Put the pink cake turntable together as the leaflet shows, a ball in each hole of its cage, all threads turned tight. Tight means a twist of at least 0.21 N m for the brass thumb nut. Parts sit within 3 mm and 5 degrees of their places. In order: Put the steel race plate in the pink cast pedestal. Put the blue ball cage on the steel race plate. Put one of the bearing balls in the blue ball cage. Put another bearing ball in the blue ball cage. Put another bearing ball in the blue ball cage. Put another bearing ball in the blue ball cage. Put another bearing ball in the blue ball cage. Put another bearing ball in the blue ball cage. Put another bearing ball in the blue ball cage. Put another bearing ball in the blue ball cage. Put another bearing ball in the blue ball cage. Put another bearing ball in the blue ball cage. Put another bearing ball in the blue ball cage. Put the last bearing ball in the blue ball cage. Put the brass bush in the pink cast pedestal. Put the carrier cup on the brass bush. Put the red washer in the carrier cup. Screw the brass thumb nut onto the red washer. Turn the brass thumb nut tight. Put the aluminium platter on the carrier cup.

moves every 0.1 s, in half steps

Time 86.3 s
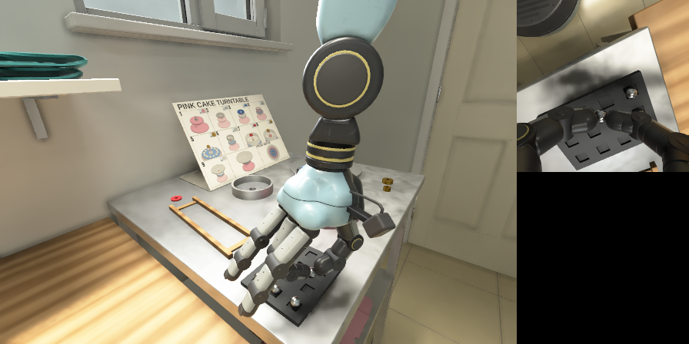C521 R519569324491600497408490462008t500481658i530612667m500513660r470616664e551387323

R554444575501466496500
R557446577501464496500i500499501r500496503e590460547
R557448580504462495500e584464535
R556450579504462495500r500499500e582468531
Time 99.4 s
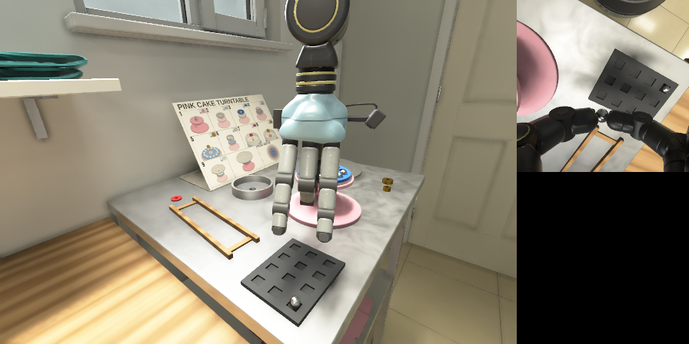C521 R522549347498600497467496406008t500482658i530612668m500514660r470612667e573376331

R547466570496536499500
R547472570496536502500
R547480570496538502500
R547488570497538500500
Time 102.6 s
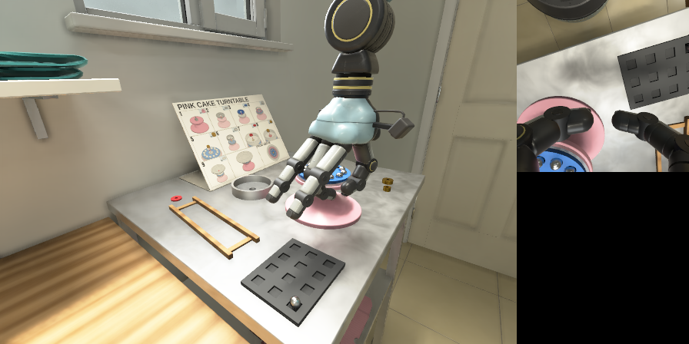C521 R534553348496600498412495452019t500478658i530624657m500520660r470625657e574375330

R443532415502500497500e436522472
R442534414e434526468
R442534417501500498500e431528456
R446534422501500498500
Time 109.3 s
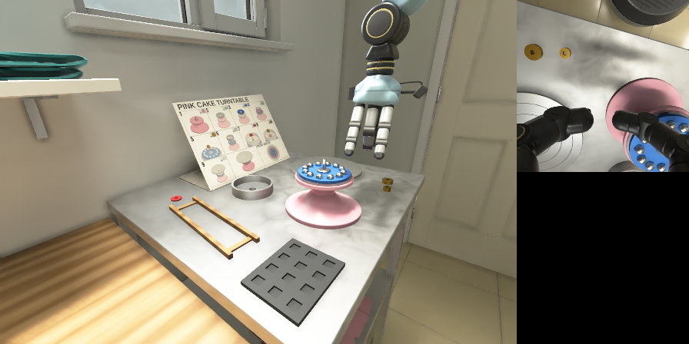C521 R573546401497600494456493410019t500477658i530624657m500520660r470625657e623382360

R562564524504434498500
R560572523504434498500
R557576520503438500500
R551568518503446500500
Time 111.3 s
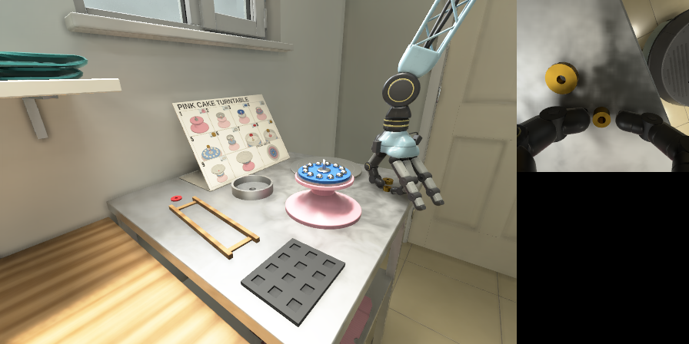C521 R591579408501600497532497405027t500474657i530624657m500524660r470625657e631405380

hold
Rt500503501m500498500
Rt500506501m500495500
Rt500506500m500495500
Rm500495500
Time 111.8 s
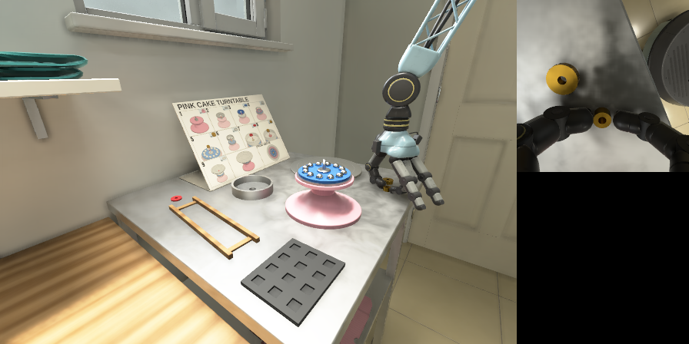C521 R591579408501600497532497405019t500478658i530624657m500520660r470625657e631405380

Rt500503500m500495500
Rt500498500m500499500
Rt500499499i500498502m500497498r500497502
Rt500500499i500493506r500493506
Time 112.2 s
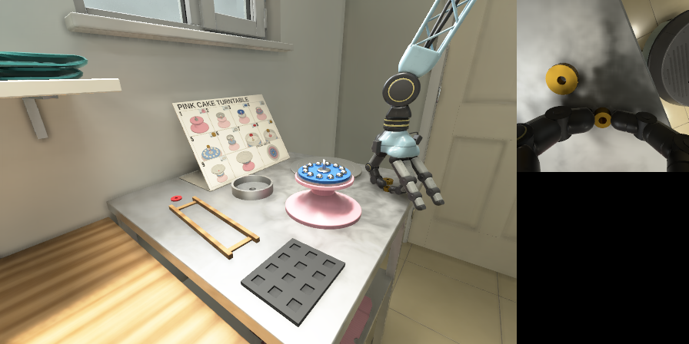C521 R592579408501600497532497405016t500478658i530624657m500518660r470624657e631405380

Rt500502499m500496498r500493506
Ri500492506r500492506
R500500500500502500500i500492506r500492506
Ri500492506r500492506
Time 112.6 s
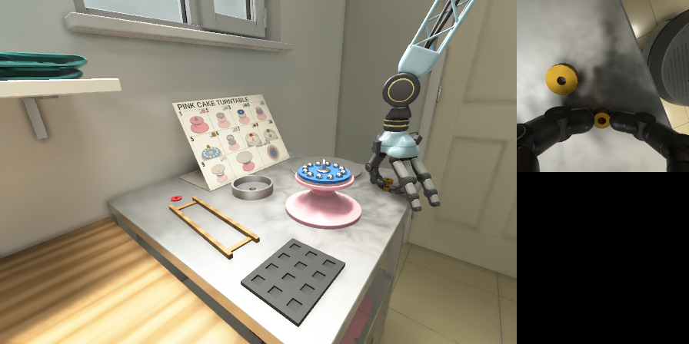C521 R592579408501600497532497405015t500479657i530615665m500517660r470615665e631405380

R500496500i500492505r500492505
R500486500i500495503
R498472499500498500500t500502499i500497502
R495454496i500498501r500498501
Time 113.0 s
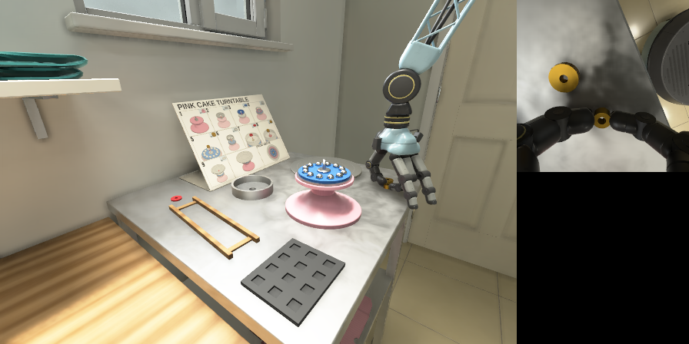C521 R591576408501600497532497405015t500479657i530608670m500517660r470606670e632403378

R486440492
R466430485
R448430476
R430440470
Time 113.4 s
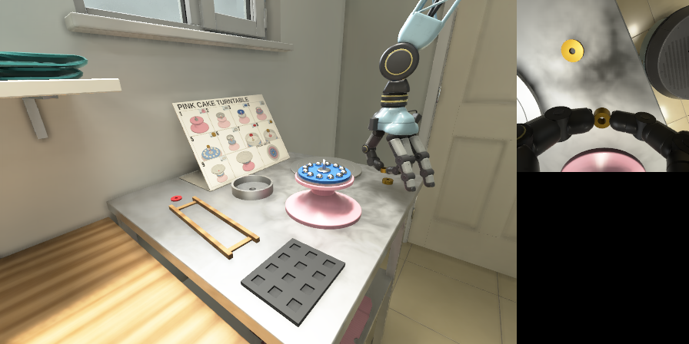C521 R585561405501600497532497405015t500479657i530606671m500517660r470606671e632393371

R421450466
R415458464
R413462463
R414464465
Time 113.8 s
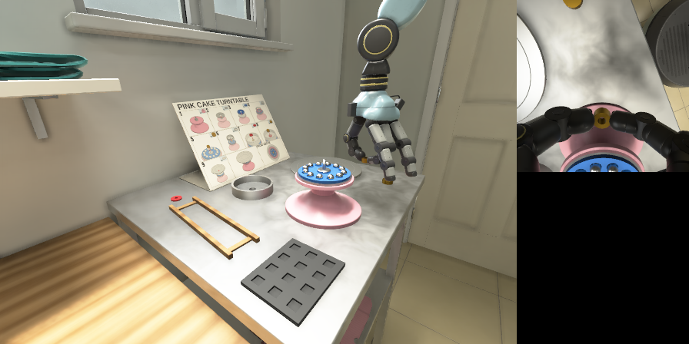C521 R566552397501600497532497405015t500479657i530606671m500517660r470606671e623387366

R415464464
R418466463
R421466466
R432470471
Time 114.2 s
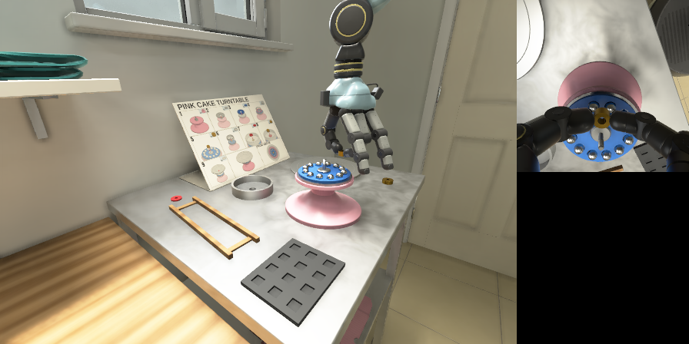C521 R548544389501600497532497405015t500479657i530606671m500517660r470606671e613384361

R447478478
R462484484
R476490489
R486494495
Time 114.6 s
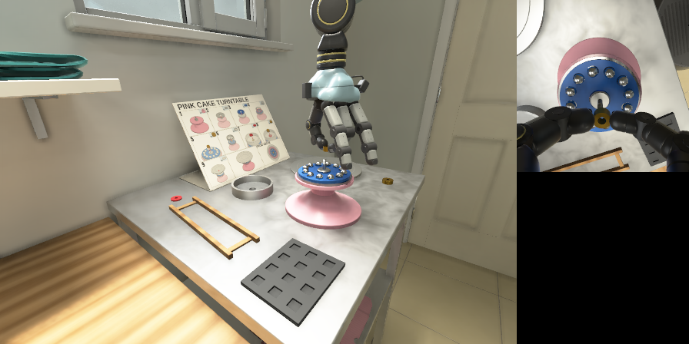C521 R539540386501600497532497405015t500479657i530606671m500517660r470606671e608383359

hold
hold
hold
R503510502
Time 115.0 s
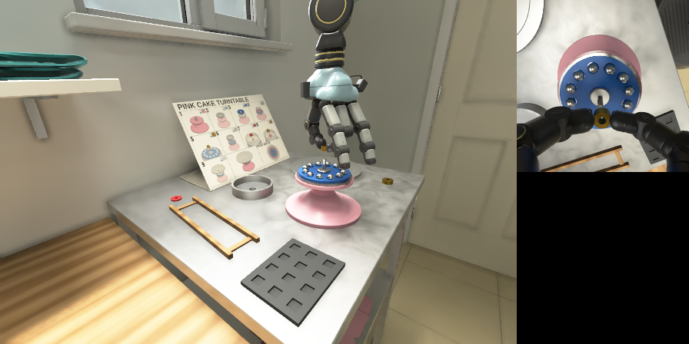C521 R538540386501600497532497405015t500479657i530606671m500517660r470606671e608383359

R505518504
R502520504
R500516503
R500512500
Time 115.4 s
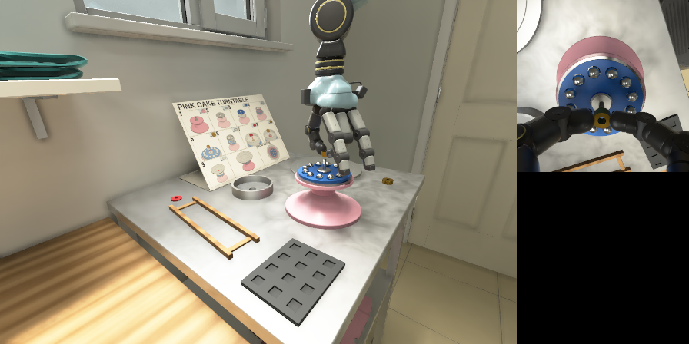C521 R539543386501600497532497405015t500479657i530606671m500517660r470606671e607385362

R497508498
R497506498
R496506499
hold
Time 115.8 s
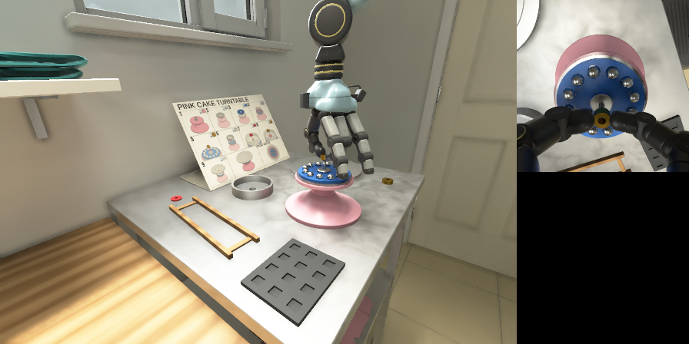C521 R538545386501600497532497405015t500479657i530606671m500517660r470606671e606386362

R500506500
R503510500
R503516500
R500518500
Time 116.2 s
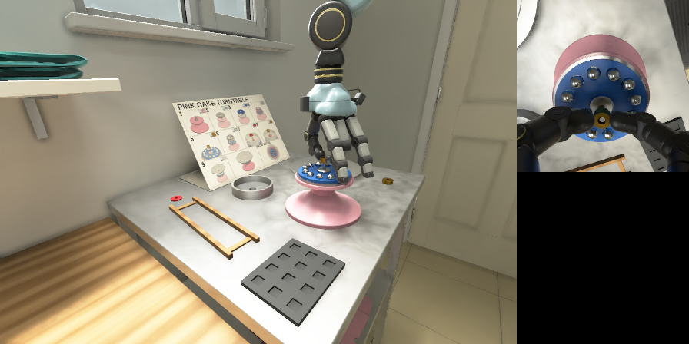C521 R539548386501600497532497405015t500479657i530606671m500517660r470606671e605388363

R500518500
R500516500
R500514500
hold
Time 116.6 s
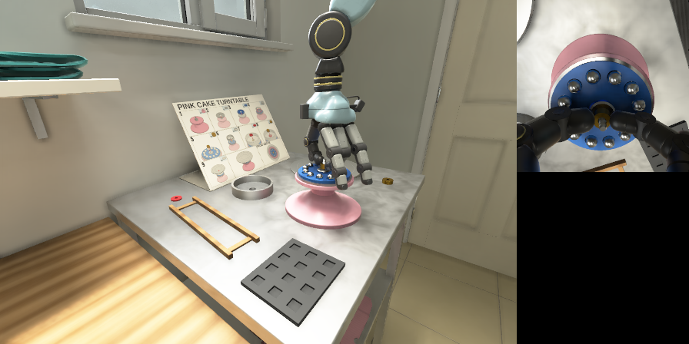C521 R538551386501600497532497405015t500479657i530606671m500517660r470606671e604390365

R500502500
hold
hold
Rm500499500
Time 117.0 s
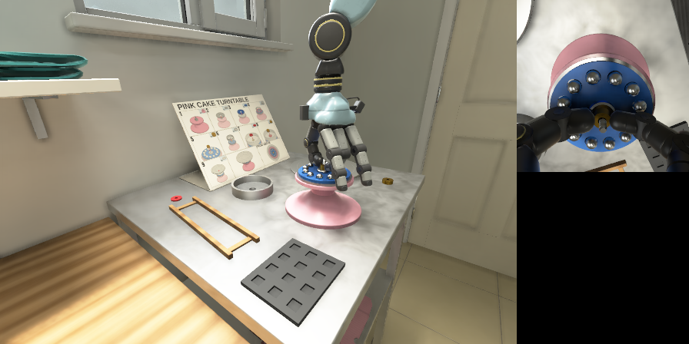C521 R538552386501600497532497405015t500479657i530606671m500517660r470606671e603390365

R500496500t500499500m500499500
R500478500m500501500
R494462498
R462462494500504500500t500499500m500501500
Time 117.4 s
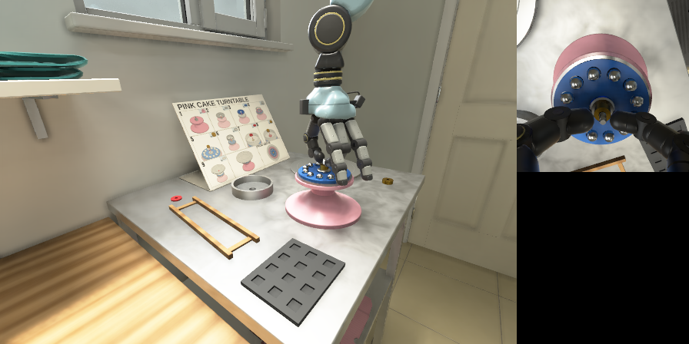C521 R538547386501600497532497405016t500478657i530606671m500518660r470606671e605387363

R426474492500508500500t500496500i500508495m500505500r500508495
R404494501500510500500t500494500i500513491m500507500r500513492
R402510517502512501500i500514490r500513491
R413524540502514501500i500511492r500510492
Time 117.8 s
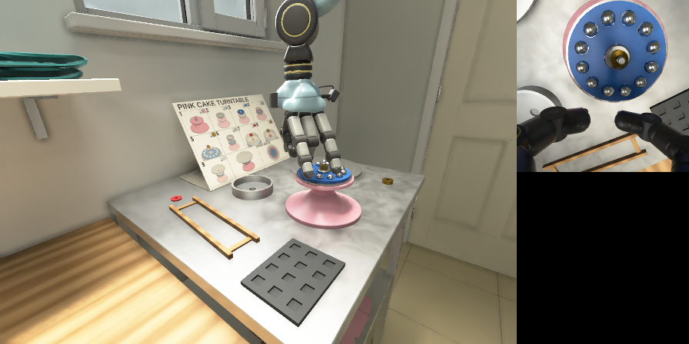C521 R520545387501600497525497403027t500474657i530617663m500524660r470618663e594392363

R421534556502514501500i500507494r500505495
R433538567503512502500t500499501r500507494
R442540574504512501500i500501499
R447540575504512501500i500503497r500503497
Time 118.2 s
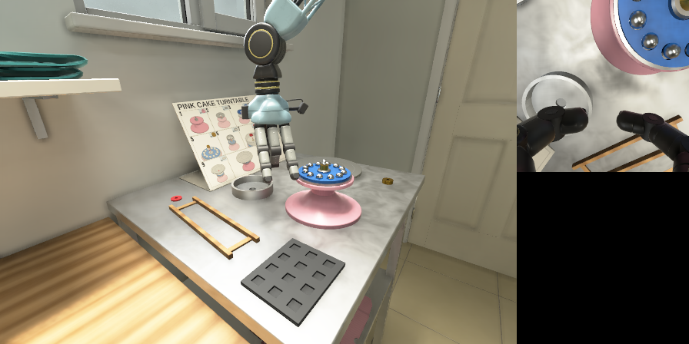C521 R504553401501600498515498401030t500472658i530620661m500525660r470622660e583406370

R451538573503510502500i500503497r500503497
R458534563503508502500i500505496r500503497
R469526552504508501500r500503497
R475518536i500505496r500505496
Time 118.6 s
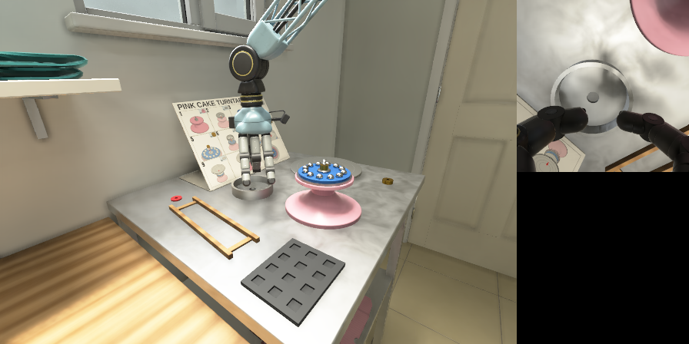C521 R495561415501600499508499400030t500472658i530622660m500525660r470621660e576420375

R483512522503504502500i500504496
R495506514i500502498
hold
hold
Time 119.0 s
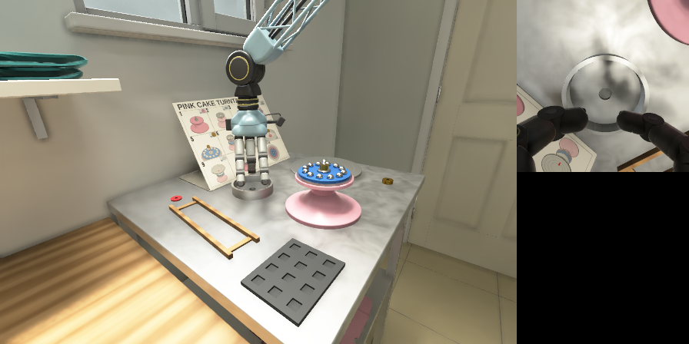C521 R493562418500600500506500400030t500472658i530625657m500525660r470623659e575423376

hold
R500500500t500498503i500498502m500503503r500501500
Rt500486512i500490508m500516513r500493506
Rt500463521i500478516m500540520r500480514
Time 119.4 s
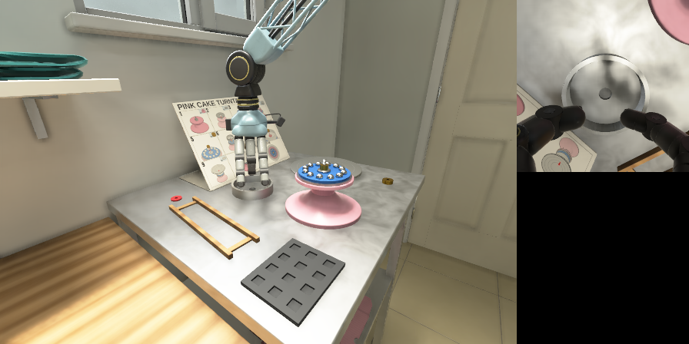C521 R493562418500600500506500400047t500464666i530619662m500535669r470620661e575422376

Rt500448516i500471518m500550515r500472517
Rt500454506i500475513m500543505r500475513
Rt500472499i500485507r500485507
Rt500483497m500514498
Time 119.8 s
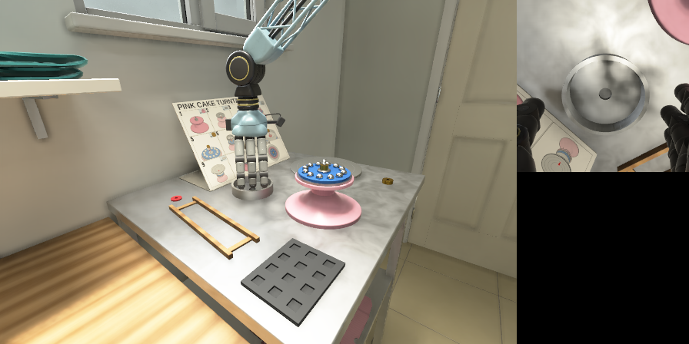C521 R493562418500600500506500400148t500414678i530592677m500585679r470592677e575422376

hold
Rm500504499
R501510498t500502499i500496500m500496499r500496500
R501526498t500505499i500495500r500495500
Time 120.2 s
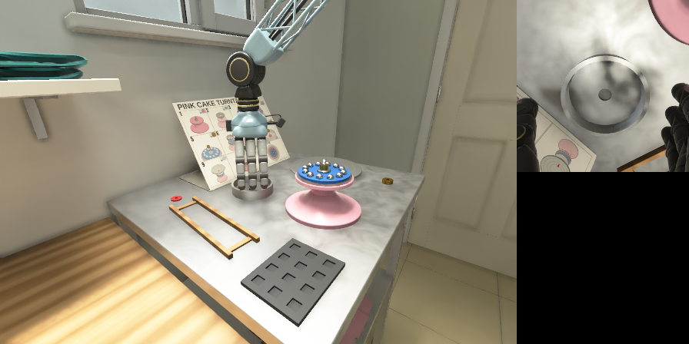C521 R493564418500600500506500400152t500410677i530588678m500587678r470588678e574423376

R500538497t500504499i500495500m500496500r500495500
R500538497t500503499i500495500m500496500r500495500
R500532497i500499500m500499500r500499500
R501524498t500503501i500499500m500498500r500499500
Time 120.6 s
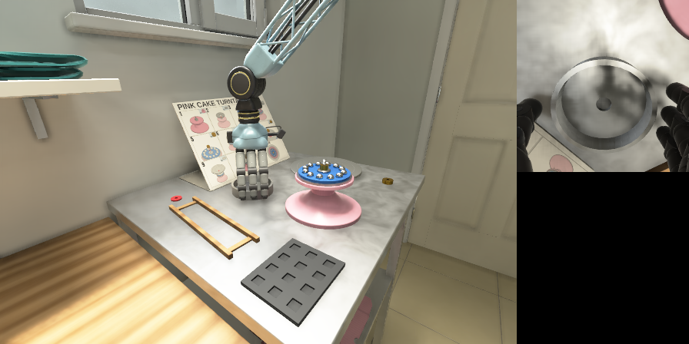C521 R493572417500600500506500400146t500414676i530583678m500583678r470583678e572428377

R501514498t500500499i500499500r500499500
R500504500t500501500i500499500r500499500
Rt500503501i500498500m500498500r500498500
Rt500501500i500501500m500500499r500501500
R500500500t500504501i500499500m500499500r500499500
Rt500502500i500497500m500498500r500498500
Rt500504499i500496500m500495500r500496500
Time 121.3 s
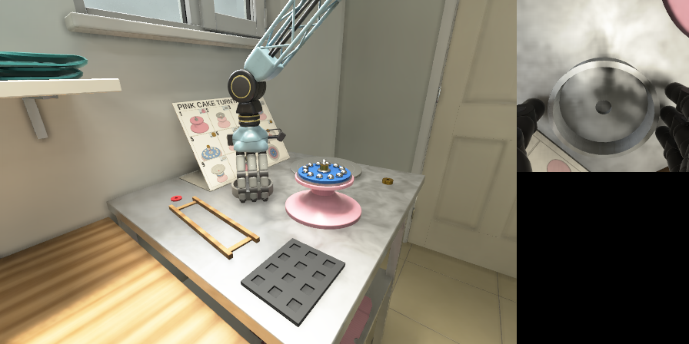C521 R493573417500600500506500400139t500418677i530580678m500580678r470580678e572429377

Rt500503499i500496500m500495500r500496500
Ri500496500m500495500r500496500
Rt500502500i500496500m500495500r500496500
Rt500503500i500496500m500495500r500496500
Rt500503500i500496500m500495500r500496500
Rt500503500i500496500m500501500r500496500
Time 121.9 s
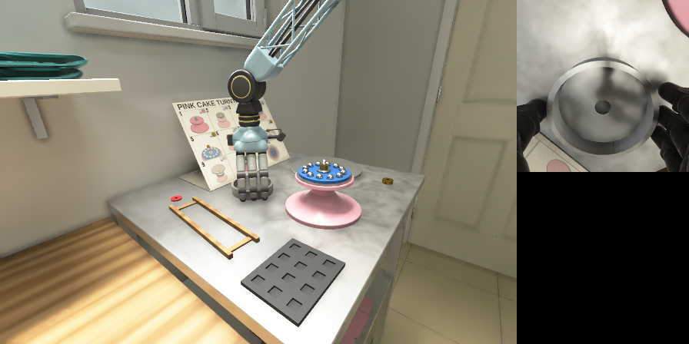C521 R493573417500600500506500400126t500423676i530573678m500572678r470573678e572429377

Rt500503500i500496500r500496500
Rt500504500i500496500r500496500
Rt500499500i500496500r500496500
Ri500496500r500496500
Ri500496500r500496500
Ri500496500r500496500
Ri500496500r500501500
Rt500510501i500497500m500496501r500497500
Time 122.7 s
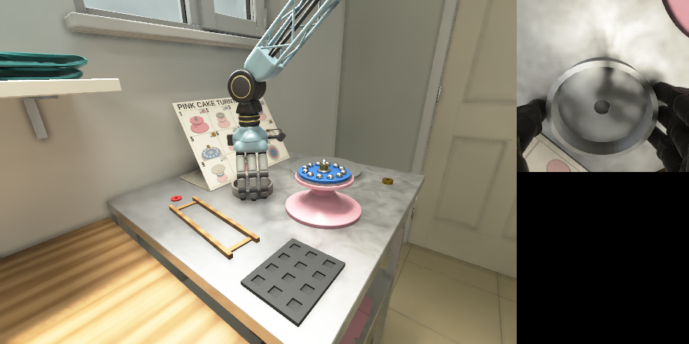C521 R493573417500600500506500400128t500423676i530565678m500574678r470567678e572429377

Rt500518502i500494501m500492502r500493501
Rt500524502i500490501m500488502r500489501
Ri500488501r500489501
Rt500522501i500487501m500488501r500487501
hold
Rm500489501
hold
R500492500
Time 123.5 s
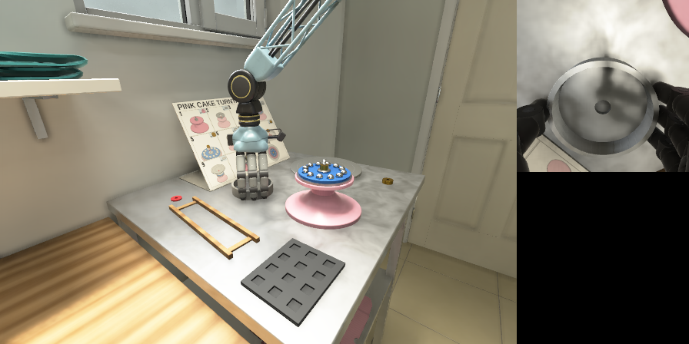C521 R493573417500600500506500400121t500427676i530565678m500572679r470566678e572429377

R500478500
R506456495
R521440486
R535426476
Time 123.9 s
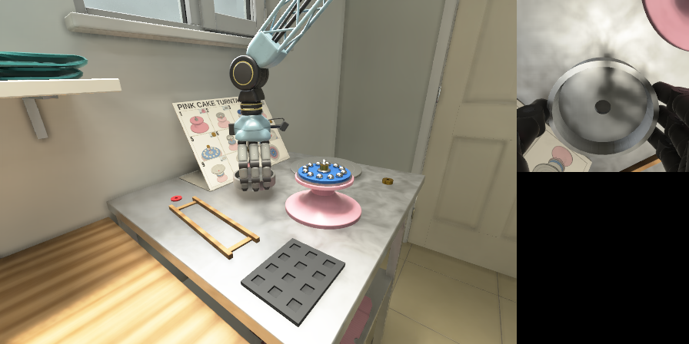C521 R496563415499600501506501400121t500427676i530565678m500572679r470566678e575422375

R547416470
R555412463
R560414460
R561418458
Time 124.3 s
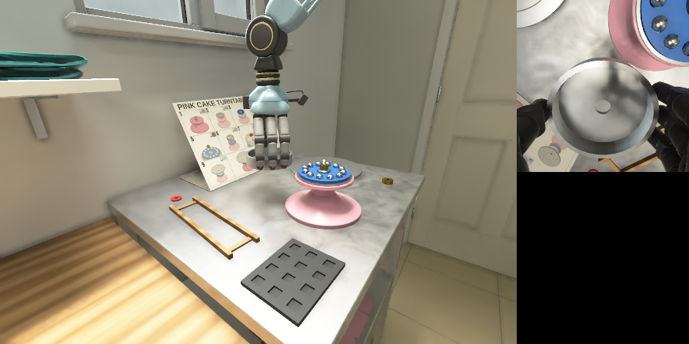C521 R508545407499600501506501400121t500427676i530565678m500572679r470566678e586403369

R566424455
R574438451
R582454447
R585472443
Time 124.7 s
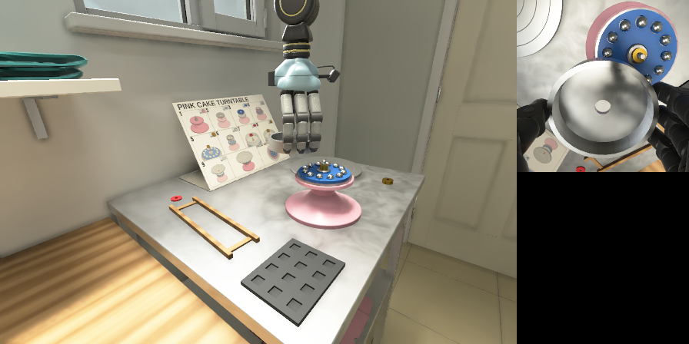C521 R524533396499600501506501400121t500427676i530565678m500572679r470566678e598386359

R586490442
R574510451
R552528467
R528536483
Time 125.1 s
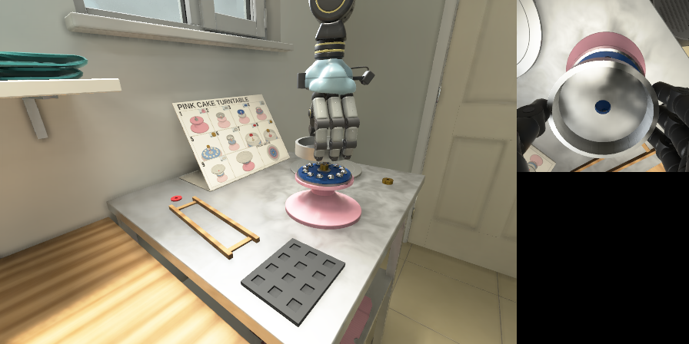C521 R537536387499600501507501400121t500427676i530565678m500572679r470566678e605378353

R510532493
R502520497
R502508501
hold
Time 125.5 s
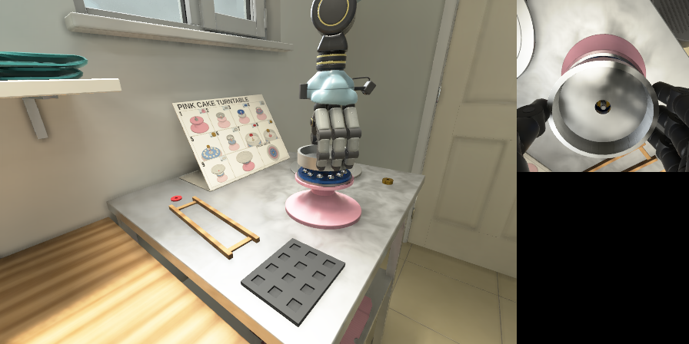C521 R538541386499600500506500400121t500427676i530565678m500572679r470566678e604381355

hold
hold
R500506497
R500514497
R501514498
